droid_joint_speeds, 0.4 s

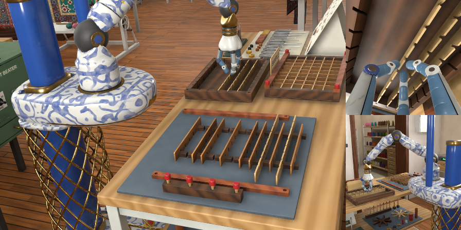R joints -57 50 -9 85 12 46 43, 393 417 52, -3 1 -100, 100 0 -3, 15, tips 0 -17 147, 13 8 146, -13 8 146. Torso joints 579. Base. Camera 871 -1140 671, -39 81 -44, 92 38 -12

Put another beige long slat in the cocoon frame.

[0.04, -0.12, -0.01, 0.07, -0.02, 0.05, -0.04, 0.89, 0.000, 0.000, 0.000, 0.000, 0.000, 0.000, -0.003, 0.000, 0.000, 0.000, 0.000, 0.000, 0.000]
